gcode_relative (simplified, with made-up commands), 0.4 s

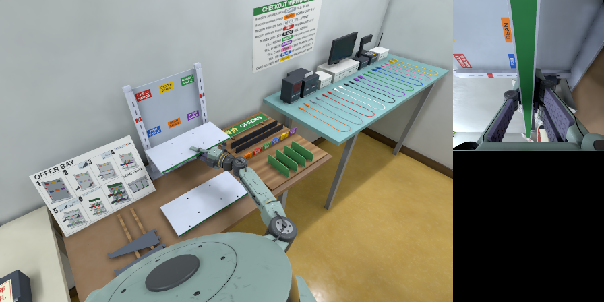R 967 86 180, 52 85 1, 0 1 -100, 12. Base. Camera 43 -61 983, 75 -1 -66, -5 -100 -5

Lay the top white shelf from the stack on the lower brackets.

G91 G1 X14.4 Y9.4 Z-4.1 A0.0 B0.0 C0.0 S0.3
